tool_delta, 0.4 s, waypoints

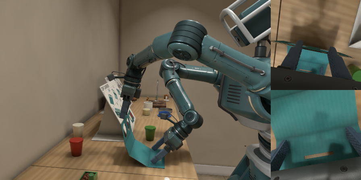R 86 367 813, -69 72 8, 12 0 99, 110. L -42 208 828, -22 98 3, 12 0 99, 49. Base. Camera 384, 0 13 99, 100 -2 0

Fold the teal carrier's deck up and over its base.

R497500503500499500500 L436500457500499500496 B500500500
